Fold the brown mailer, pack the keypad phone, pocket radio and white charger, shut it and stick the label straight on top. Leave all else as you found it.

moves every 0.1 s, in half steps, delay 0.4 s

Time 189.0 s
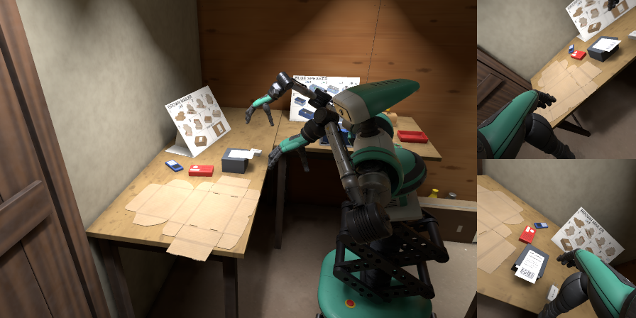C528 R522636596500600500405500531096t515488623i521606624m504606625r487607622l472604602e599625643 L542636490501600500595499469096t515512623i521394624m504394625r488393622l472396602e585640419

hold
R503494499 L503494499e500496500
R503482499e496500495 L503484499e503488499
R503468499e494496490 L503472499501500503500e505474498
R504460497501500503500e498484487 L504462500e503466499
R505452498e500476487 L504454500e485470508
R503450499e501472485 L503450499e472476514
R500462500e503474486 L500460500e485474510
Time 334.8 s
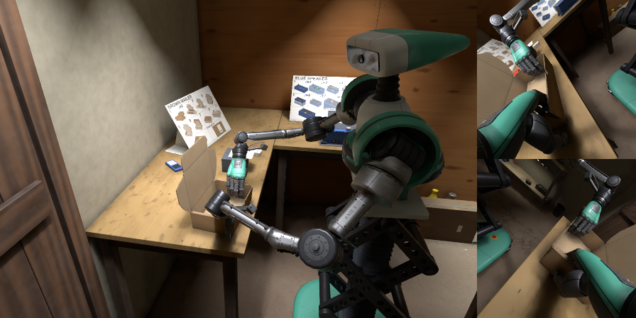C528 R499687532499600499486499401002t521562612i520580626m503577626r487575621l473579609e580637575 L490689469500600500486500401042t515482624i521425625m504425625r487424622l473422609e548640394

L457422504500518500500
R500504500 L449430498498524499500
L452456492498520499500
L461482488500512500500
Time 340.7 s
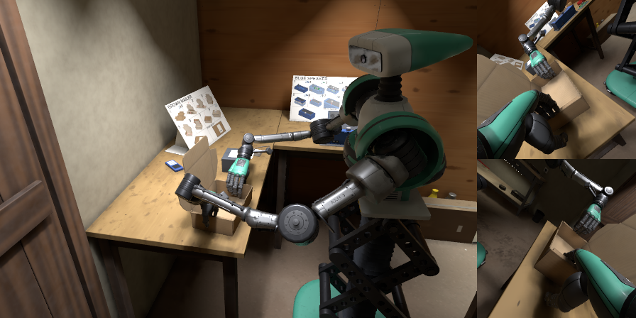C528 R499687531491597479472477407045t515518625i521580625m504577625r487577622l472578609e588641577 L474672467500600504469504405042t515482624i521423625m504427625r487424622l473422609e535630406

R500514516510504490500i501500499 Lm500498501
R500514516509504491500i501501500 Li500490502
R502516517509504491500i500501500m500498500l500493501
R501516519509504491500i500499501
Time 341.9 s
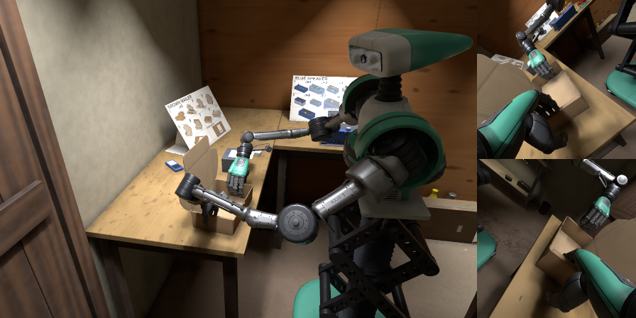C528 R499687533495599491471490405044t515518625i521578626m504577626r488577622l471577610e586638578 L474672467500600505469504405044t515482624i521421626m504424626r487424622l473422609e535630406

R499522518r500496500 Li501498500
Ri499495500
Rm500496499l501496500 Li501499501
R500516513m500495499 Li500500501
R500510509i500494499
R498504504504504493500l502496501 Lm500499499
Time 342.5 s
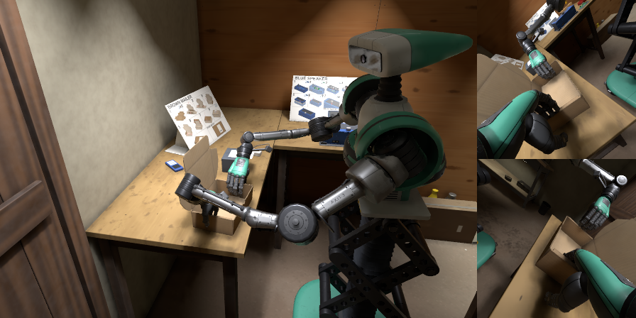C528 R499687533494599491471490405044t515518625i521577625m504577625r487577621l472577609e586638578 L474672467500600505469504405043t515482624i521422625m504425626r487424622l473422609e535630406

R497498501506504494500l502497501 Li500500502m500498500
R503498499507498495500r501496500 Li500500502
R510500499507494495500l501499500 Li500500502
R517502498506492497500r501498500l501499500 Lm500498500
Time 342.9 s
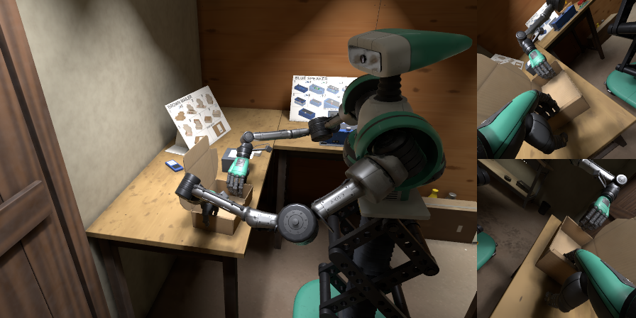C528 R499687533496600491470490405043t515518625i521576625m504576625r487576622l472577609e586638578 L474672467500600504469504405042t515482624i521423625m504426625r487424622l473422609e535630406

R522502493506490497500l500503499
R522504493505490496500l499503499 Lm501500500
R518504496504492497500r500502500l499503499 Li499501501m500501500
R512506499504494497500i500496500m501499500r499503500
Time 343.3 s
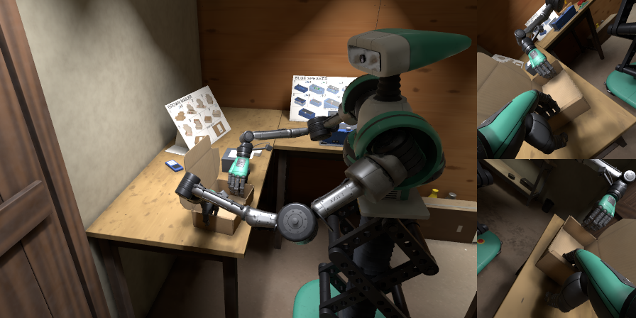C528 R501686532498600496472496404042t515518625i521575625m504574625r488574622l474574610e585638578 L474672468501600504469504405043t515482624i522424626m504424625r487424622l473422609e535630406

R506508501
Li499502500
Ri501495500m500499500 Li499503500
Rm500500499
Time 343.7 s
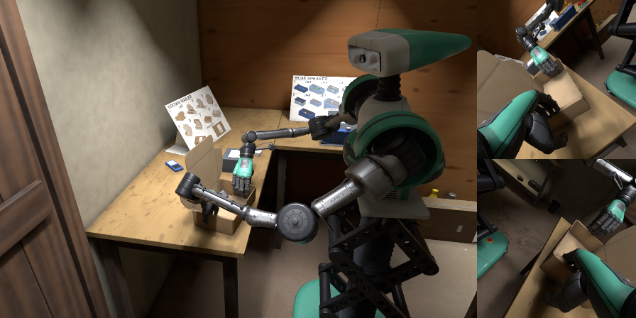C528 R505686530499600499478499403041t515518625i521575625m504574625r488574622l473577609e587637580 L474672468501600504469504405043t515482624i522423626m504424625r487424622l473422609e535630406

Li499503500
Rt501508500 Li499503500
Rt501518500 Li499504500
Rt503527495
Rt504527493m500500501
Rt505526491 Li499505501
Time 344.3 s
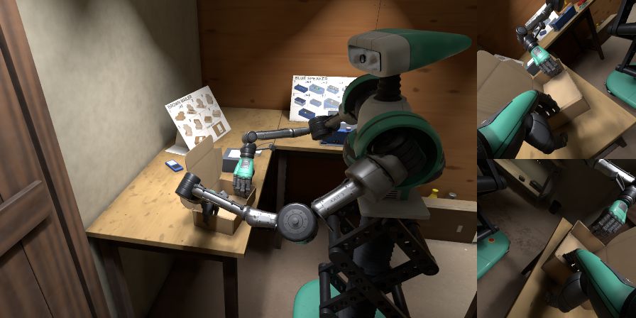C528 R506686530499600499478499402042t515518625i521576626m504574625r487576622l473578609e587637580 L474672468501600504469504405043t515482624i521423625m504424625r487424622l473422609e535630406

Rt503517494m500499500
hold
Rt501507497
Rt500510495 Li500505501
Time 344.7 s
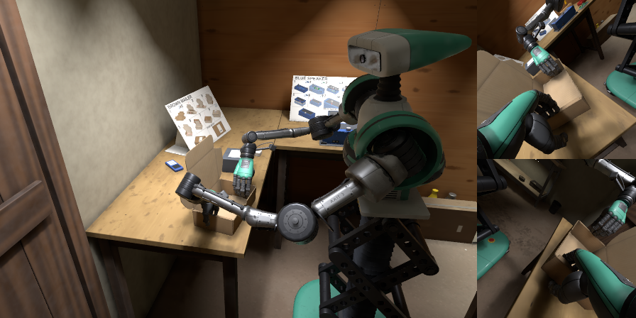C528 R506686530499600499478499402018t518543621i521576626m504575625r487576622l473578609e587637580 L474672468501600504469504405043t515482624i521423625m504425625r487424622l473422609e535630406

Rt500512492m500499500
Rt500514490
Rt500515489
Rt500515489
hold
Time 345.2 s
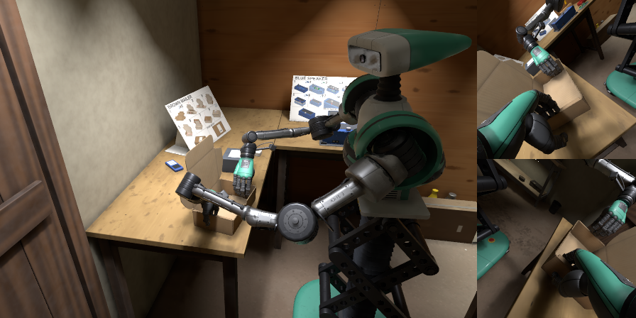C528 R506686530499600499478499402004t520557617i521577626m504575625r487576622l473578609e587637580 L474672468501600504469504405042t515482624i521424625m504425625r487424622l473422609e535630406

R496504498503500506500
R499502497507500513500
R500500496508498518500 L499536490
R498500495510498519500 L499530490i499504500
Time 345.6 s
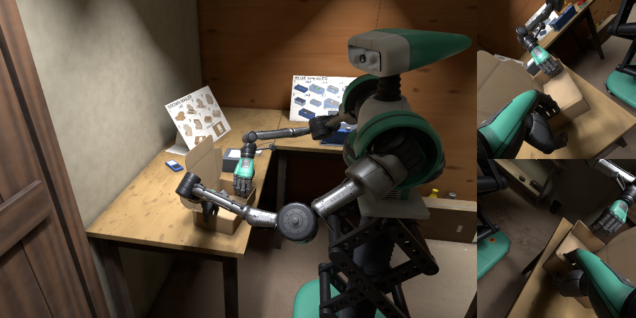C528 R506686531500600499478499402004t519559616i521578626m504577625r487576622l473578609e587637580 L474672468501600504469504405042t515482624i521425626m504425625r487424622l473422609e535630406

R497502496510500519500 L499520490
R497502496508500518500 L499508490
R497500496 L498490492
L500472500i500505499
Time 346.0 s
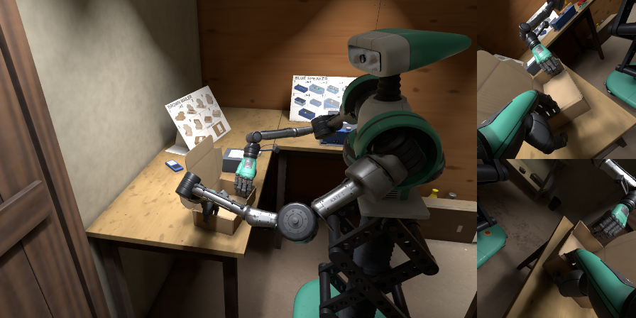C528 R506686531489599504479501402004t519559615i521579626m504577625r487576622l473578609e590637582 L474672468501600504469504405042t515482624i521425626m504425625r487424622l473422609e535630406

L510456533i500500499
L520456568500498500500i501497500
L526474591503496499500i501496500
L527494598504494500500
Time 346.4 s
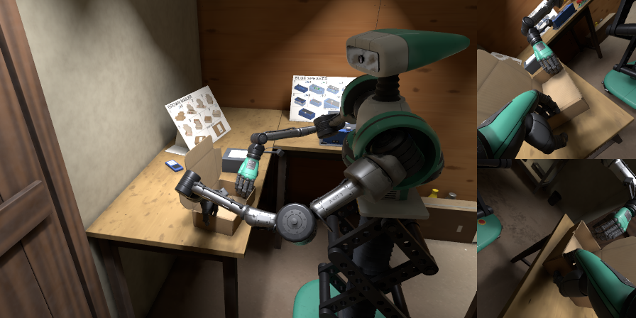C528 R506686530480598508478503402004t519560615i521579626m504578626r487576622l473578609e594637584 L474670467501600501469501405041t515482624i520428626m504425625r487424622l473422609e535630405

L526504600504494500500
L526504600505494498500e497502548
L524504599505494498500
L524504599504494500500
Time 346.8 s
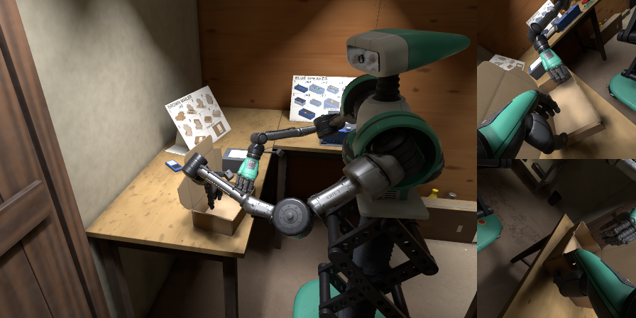C528 R506686530480598508478503402004t519560615i521580626m504578626r487576622l473578609e594637584 L478663482501600502471502404042t515482624i521426625m504425625r487424622l473422609e533629410

L526506600504492500500
L524506595504494500500
L519518574503496499500
L514526551502498501500
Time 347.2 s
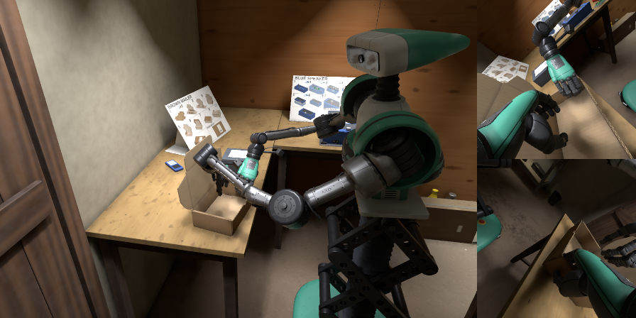C528 R506686530480598508478503402004t519560615i521580626m504578626r487576622l473578609e594637584 L483664503502600504476505403042t515482624i521425625m504425625r487424622l473422609e532630421

L507520524
hold
L500502500
hold
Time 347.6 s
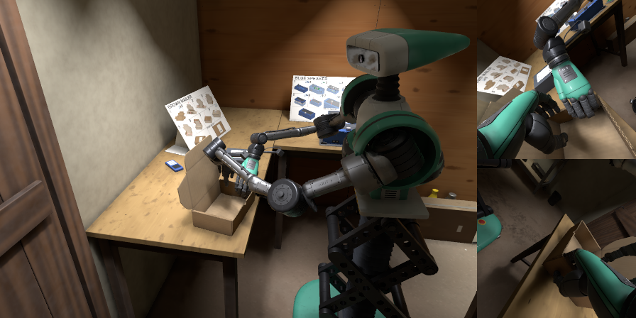C528 R506686530480598508478503402004t519560615i521580626m504578626r487576622l473578609e594637584 L487666520502600506479506402042t515482624i521425625m504425625r487424622l473422609e533629433

L500502500
L497508496498504499500
L494514494497506501500
L496516495497504501500
L498516499
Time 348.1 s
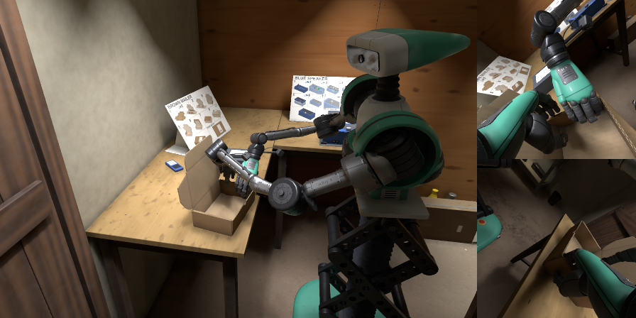C528 R506686530480598508478503402004t519560615i521580626m504578626r487576622l473578609e594637584 L488669524501600506480507402042t515482624i521425625m504425625r487424622l473422609e534630436

R500502500 L500516500
L501520498
L499526497
R500504500 L499530497
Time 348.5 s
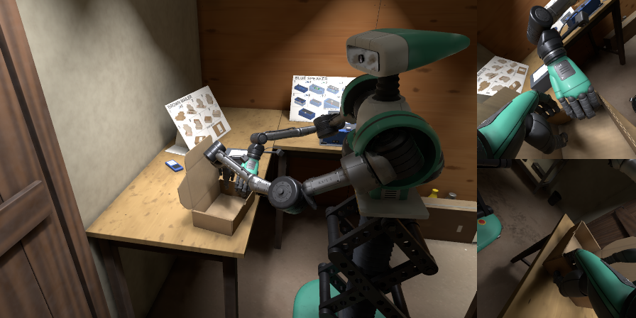C528 R506686530480598508478503402004t519560615i521580626m504578626r487576622l473578609e594637584 L487672523501600505477505403042t515482624i521425625m504425625r487424622l473422609e534629437

L500534496i499499501
R500506500 L500536496i499498502
L498536495m500498501
hold
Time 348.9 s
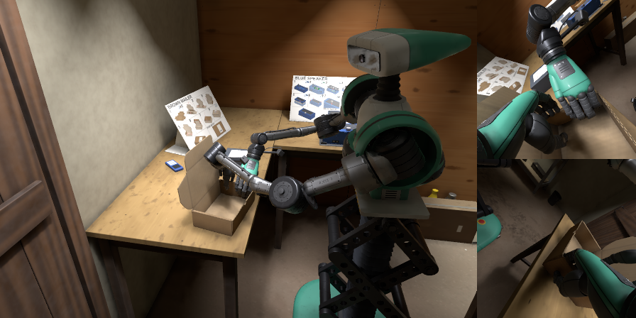C528 R506686530479598508478503402004t518560615i521580626m504578626r487576622l473578609e594637583 L487672523501600507477507403041t515482624i521426624m504425625r487424622l473422609e534630438

Li500496502m500498501
hold
Li500495502m500497501
Li500494502
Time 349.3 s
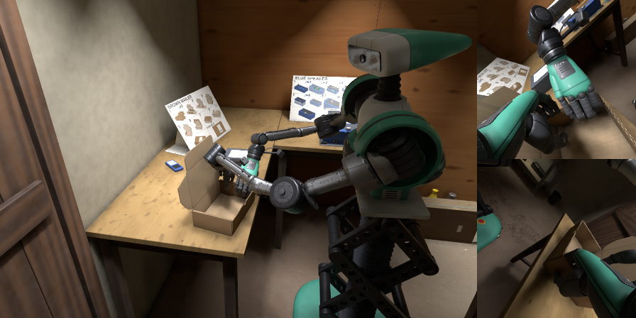C528 R506686530479597508478503403004t518560615i521580626m504578626r487576622l473578609e595637583 L487673524502600508477509403040t515482624i521427624m504426625r487424622l473422609e534630438

hold
Li500494502m500497501
Rt499500500i500493499m500497499 Li500494502l499501500
Rt499500500i500498500m500499500
Rt500500499i500501500m500501500r500501500 Li500493501
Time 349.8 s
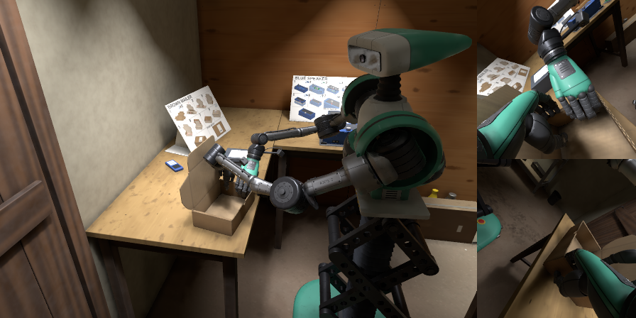C528 R506686530479597508478503403004t518560615i521580626m504578626r487576622l473578609e595637583 L487673524502600509476509403041t515482624i521427625m504425625r487424622l473422609e534630438

Rt501501499i500502500m500502500r500502500l500502500 Lm500498500
R496504503t501500499i500503500m500503500r500503500l500503500 Lm500499500
Rt501499500i500503500m500503500r500503500l500504500 Lm500501499
Rt500490503i500506500m500506500r500506500l500505500 Lm500502499l500500501
Rt498473507i500506500m500503500r500503500l500503500 Li499502501
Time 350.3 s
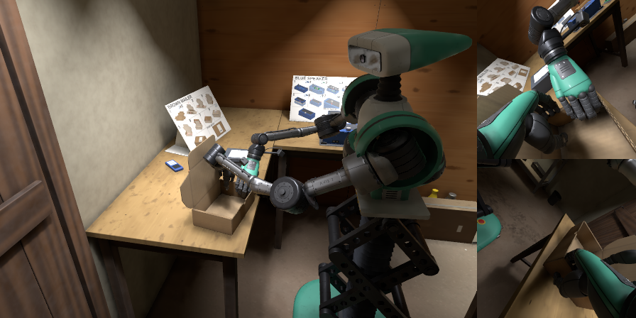C528 R506686530479597508478503403006t517557616i521580626m504578626r487576622l473578609e595637583 L487672523502600509476509403043t515482624i521425626m504423626r487424622l472422609e534630438

Rt498461507i500505499m500500499r500501500l500500501 Li499508500
R495502497t498470505m500497500r500497500l500497500 Li498514500
R494504494t499485502m500495500r500496500l500496500 Li498518500l500500499
R493502492i500504499m500495500r500495500l500496500 Li498520499
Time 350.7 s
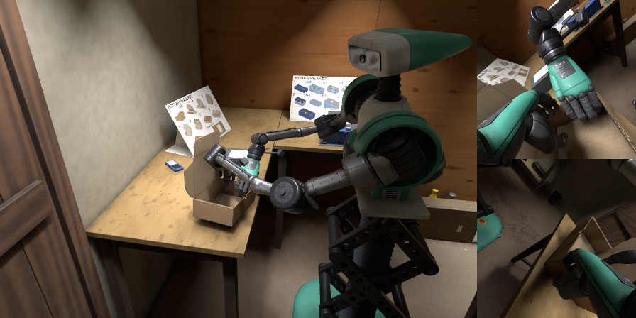C528 R506687531479598508478504403014t518553617i521584626m504582626r487580622l473582609e595637584 L488673524502600509476509403048t515482624i522414626m504423625r487424622l472422609e535630438

R493500492m500495499 Li498521499
R493500492m500496500 Li499522498
R493500492 Li499521498
R494500494i501499500 Li499517498
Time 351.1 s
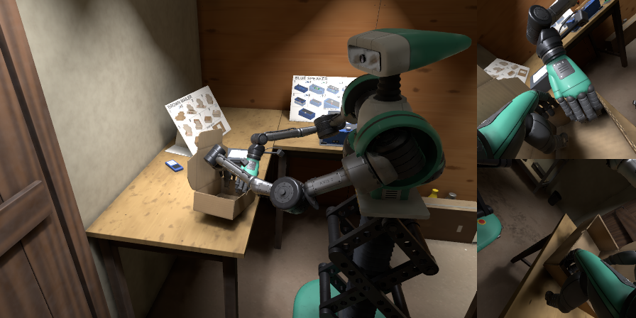C528 R506686530479598508478503402050t515518624i521586625m504581626r487580622l473580609e594637583 L488673524502600509476510403049t515482624i522412626m504424625r487424622l472423610e535630438

Ri500497501
Li500509499m500497501
Ri500497501
Ri500497500 Li500507500m500496502l500499501
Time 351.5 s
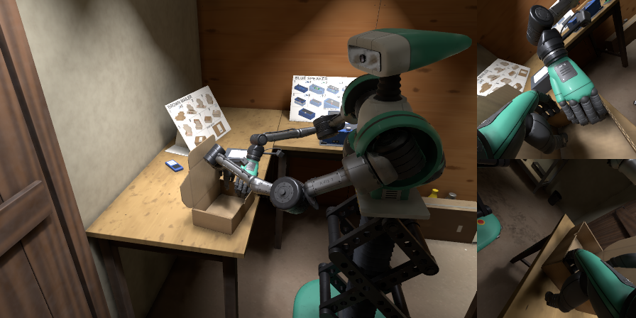C528 R505686528479598508478504402049t515519624i521590625m504576625r487576622l473578610e593638582 L487673524502600509476510403040t515482624i521428625m504426624r487424622l472422609e535630438

Ri500497500 Li500506500m500495502
R495504502i500496500 Li500505500
R493504501500500500500i500496500 Lm500494502l500501500
R493502501i500495500 Li500504500
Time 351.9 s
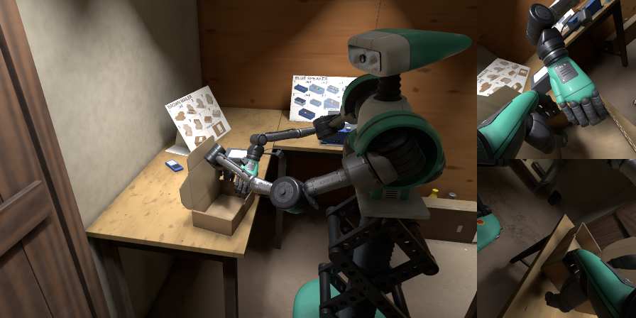C528 R505686528479597508478504402047t515519624i521586626m504575626r487576622l473578610e593638582 L488673524502600509477509403039t515482624i521429624m504427624r487424622l472422609e535630438

Ri500495500 Li500503500m499493502
Ri500495500
Ri500496500 Li500502500m499493502
R497498501 Li500502501
R500484500 Li500502501m499493503
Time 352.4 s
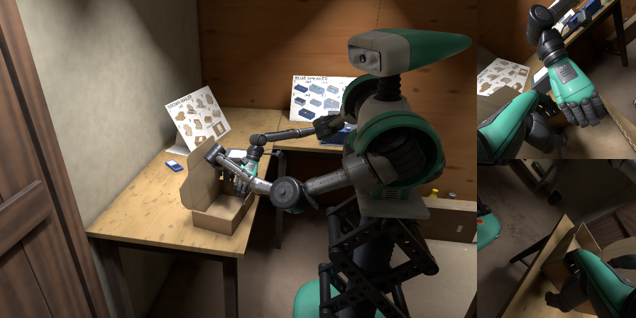C528 R505686528479597508478504402045t515519624i521581625m504575626r487576622l473578610e593638582 L487673524502600509477509403039t515482624i521428625m504427625r487424622l473422610e535630438

R502466501 Li500501501m499493503
R503450499 Lm499493503
R504440502
R504440505 Li501501500
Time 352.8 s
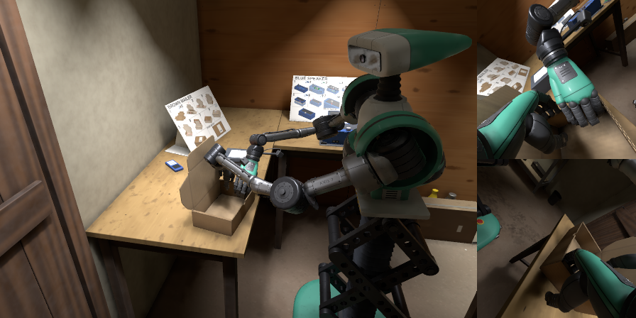C528 R505686527479597508478504402042t515519624i521576626m504575626r487576622l473578610e593638582 L487673524502600509477509403040t515482624i521427625m504426625r487424622l473422610e535630438

R504450509 Li501500500m499493502
R505468516
R505486516
R501496512 Li500500501
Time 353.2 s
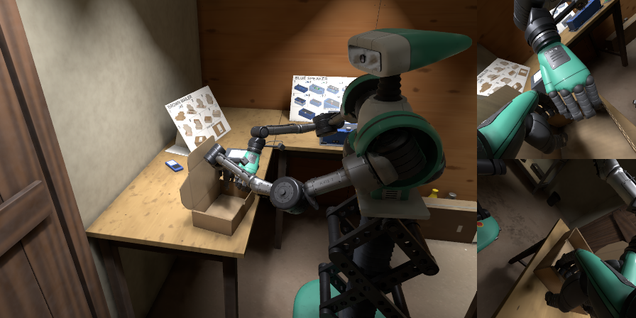C528 R506675527479597509478504402042t515519624i521576626m504575626r487576622l473578610e592635584 L487673524502600509476509403041t515482624i521427625m504425625r487424622l473422610e535630437

Ll500500499
hold
hold
hold
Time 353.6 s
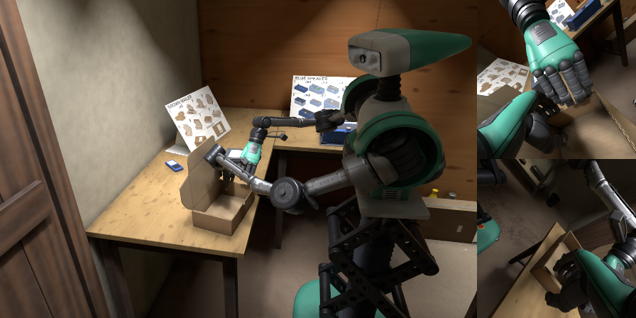C528 R508668529479597509478504402042t515519624i521576626m504575626r487576622l473578610e593632587 L487673524501600509476509403042t515482624i521426625m504425625r487424622l473422610e535630437

Lm499495503
hold
R494504503 Ll499499501
hold
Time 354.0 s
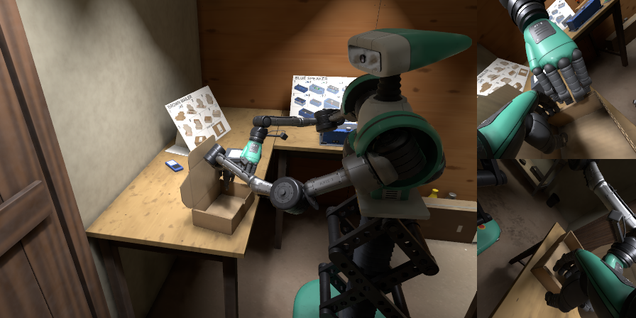C528 R509667530479597509478504402042t515519624i521576626m504575626r487576622l473578610e594632587 L487673524502600509476509403043t515482624i521424625m504423625r487424622l473422609e535630437

hold
R494510503
R493520505 Lm500495502l500501500
R493524505 L498532495
R494522506 L498528495
R495518504 L499524497
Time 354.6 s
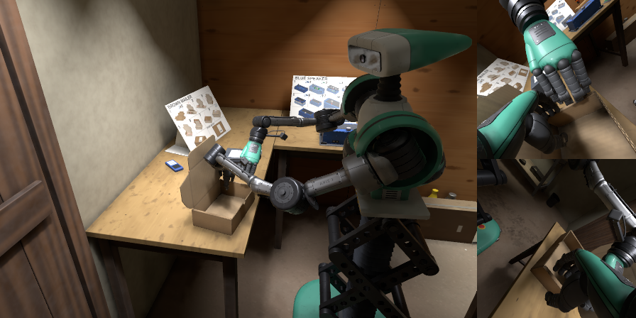C528 R508667530479597508478504402042t515519624i521576626m504575626r487576622l473578610e593632587 L487673524501600509476509403042t515482624i521425626m504424626r487424622l472421610e535630437

R495518504 L499518497
R497520505 L499508497m500496501
R496520507 L499496497
R496520507 L497480496i500503500m500497500
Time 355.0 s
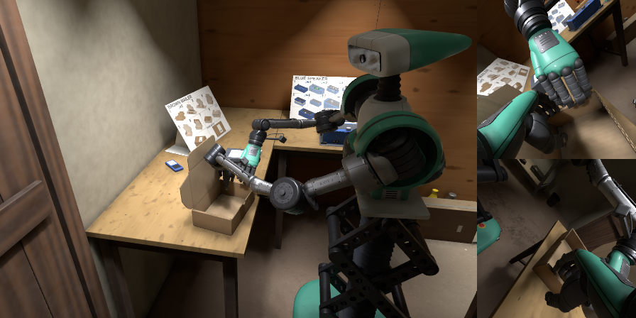C528 R508671531479597508478503402042t515519624i521575625m504575626r487576622l473578610e594633587 L487673523501600509477509403043t515482624i521424626m504424626r487424622l472422610e534630437

L493468487497502501500m500500499
L483476455497504501500i500500499m500503498
R499520506504502497500 L475492423498506499500i500499499m500504498
R497522505502506492500i500500501 L474500409498506499500m500503499
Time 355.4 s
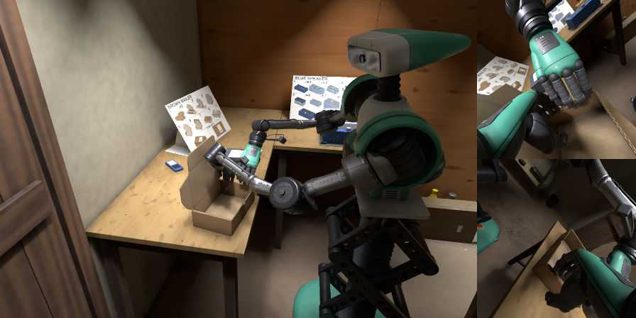C528 R507671530479597506479502402041t515519624i521575625m504575626r487576622l473578610e594633587 L487672523501600506477506403044t515482624i521425626m504421627r487424622l472422610e534630437

R497524505499510486500 L473500406496506500500i500499500m500502500
R498528508497514480500 L474500409496508500500e494494444
R498530508496514478500 L473500411496508500500
R500532509496514478500 L471502410496508498500
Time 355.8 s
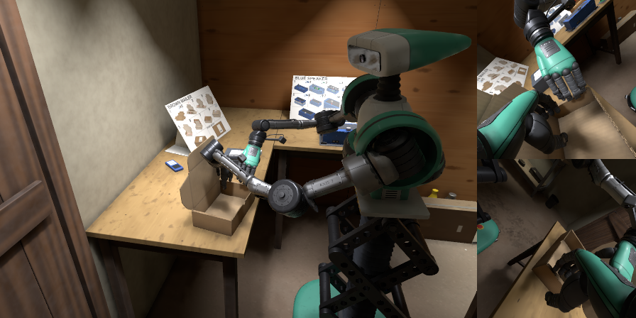C528 R507671530479598506479501402041t515519624i521575625m504575626r487576622l473578610e594633587 L485667513501600505474505404042t515482624i521426625m504423625r487424622l472422610e533629431

R500534509497514480500i500502502 L472502408496506498500
R501532507501510485500 L474500409496506500500
L476502414496506500500
L480512437498506499500
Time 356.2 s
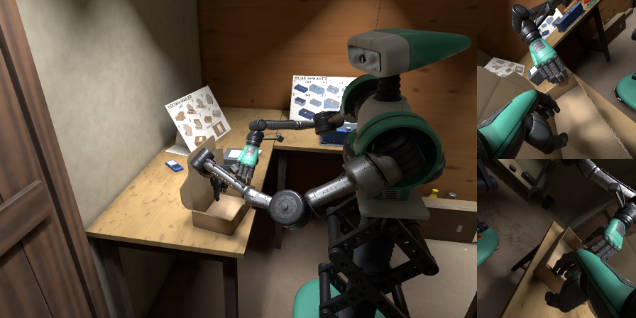C528 R507672530490600501471498404041t515519624i521574625m504575626r487576622l473578610e592634585 L480666493500600502469502405042t515482624i521425625m504425625r487424622l472422610e532629418

Ri500504501m500501501 L485522460498504499500
Ri500505501 L491518484
hold
Ri500506501 L496502503
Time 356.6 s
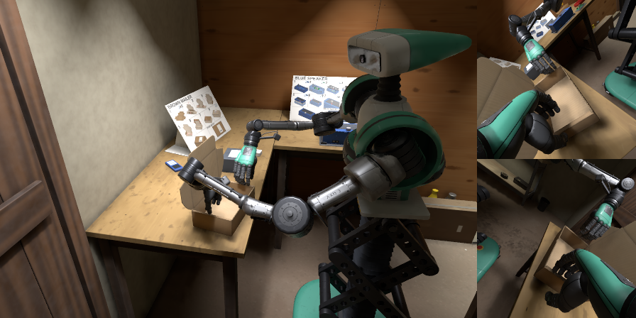C528 R507672530499600497465496407040t515519624i521573626m504575625r487576622l473578610e591635584 L475666473500600501465501406042t515482624i521425625m504425625r487424622l472422610e532628409

hold
Ri499506501m499501501
hold
Ri499506501 L495504502
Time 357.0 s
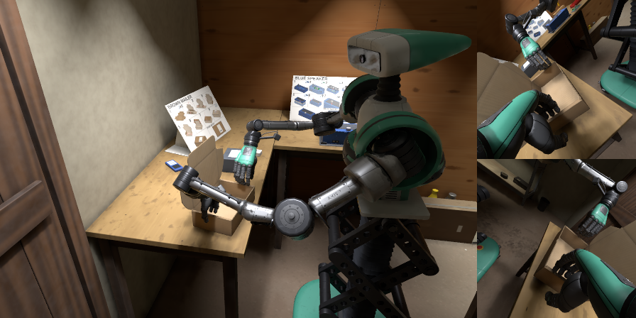C528 R507672530498600497465496407040t515519624i521573625m504575625r487576622l473578610e591635584 L473669468500600500463500407042t515482624i521425625m504425625r487424622l472422610e533627408

Ri500507501 L492504502
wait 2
Ri500507501m500500502
hold
R502528505t500504500i500498501m500496501r500495500l500497500 L497506501
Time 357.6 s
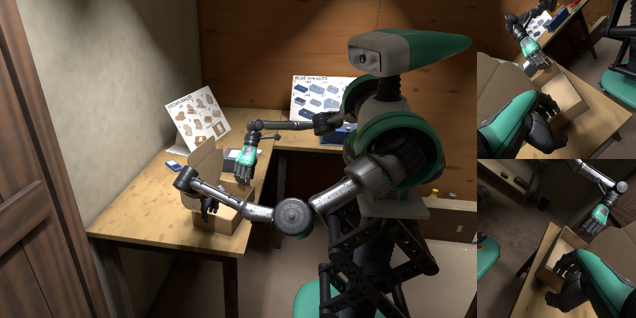C528 R508672530498600497465496407041t515519624i521574625m504576625r487576622l473578610e591635584 L473669468500600500463500407042t515482624i521425625m504425625r487424622l472422610e532627408

R502520505t500505500i500496500 L497514501
R502508505m500495500r500495500l500497500 L497518501
R501496507t500501500i500499500m501500500r500495500l500495500 L497520501
R501478507t500507498i500495499m500498499r500499500l500497500 L499520502
R501456503t500508498i500495499m500497499r500496500l500494500 L500518500
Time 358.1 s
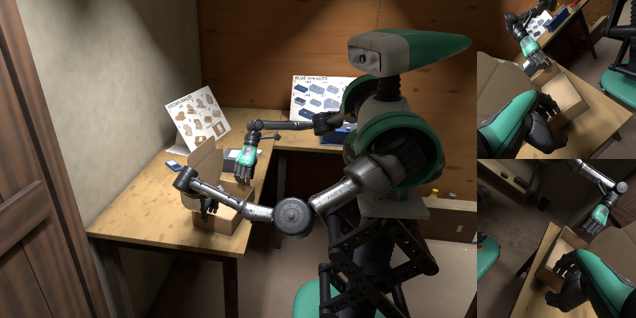C528 R508672530498600497465497407039t515520624i521573625m504575625r487574622l473577610e591635584 L473670468500600500463500407042t515482624i521425625m504425625r487424622l472422610e532627408

R495440497502506501500t501508498i500495499r500501500l500500499 L501522498
R480430494500520504500t501506499i500497500l500501500 Li499498501m500498501
R467424494497532505500t500494502i500503501m500499501e488478509 Li500497501
R465424493497538505500l500501500 Li500496501
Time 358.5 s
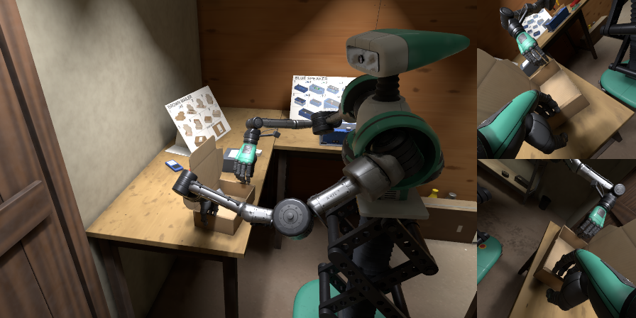C528 R508669531500600499464499407030t515526624i521569625m504573625r487569622l472572610e590634585 L473672468500600501463501407041t515482624i521426625m504426625r487424622l472422610e533628408

R465424493496538507500 Lm501497501
R465424493496538507500 Li499496502
R464422492496538507500i500501500 Li499495502
R464422492498538508500 Lm500496501
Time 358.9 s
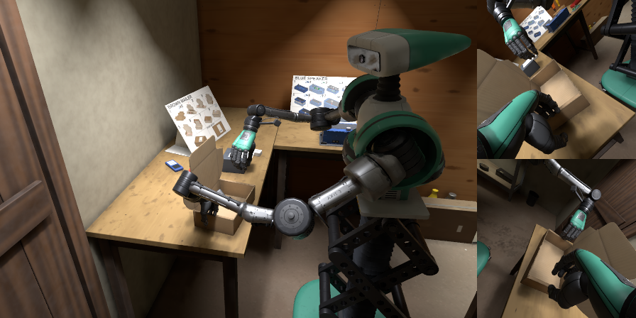C528 R504653530497600499449497414024t516529623i521567625m504570625r487570622l472573610e588630587 L473672468500600502463502407040t515482624i521427625m504426625r487424622l472422610e533628409

R464426492498538508500
R465434493497538505500 Li500494501
R465444490497538505500
R464456492498538508500
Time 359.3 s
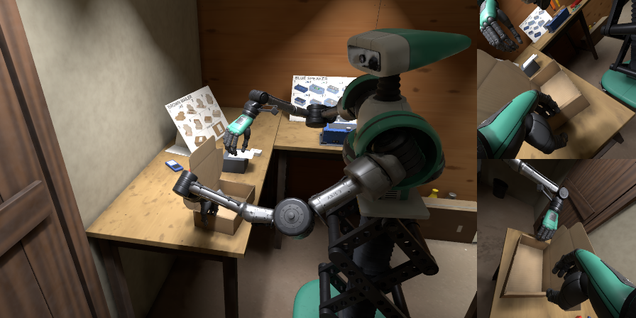C528 R497636528491600498427492432030t515524625i521570625m504570625r487570622l472572609e583626586 L473672468500600502463502407041t515482624i521427625m505425625r487424622l472422610e533628409

R464466492498538508500 Li500494501
R465474493496538507500
R465480493496538507500 Li500494501
R465488493499538506500 Lm499499501
